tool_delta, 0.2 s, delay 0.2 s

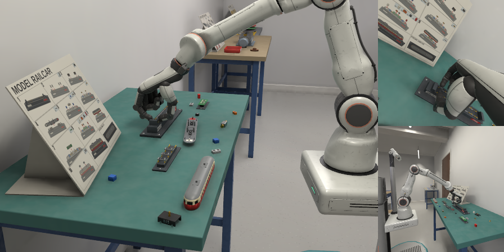R -112 451 1306, 0 100 1, -97 -1 23, 9, tips 24 44 154, 25 85 157, 9 62 97, -14 58 87, -30 57 78. Base. Camera 485, 0 34 94, 100 0 0

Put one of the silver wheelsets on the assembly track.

R500500500500500500508t500495500i499508500m500500503r500500503l500499502
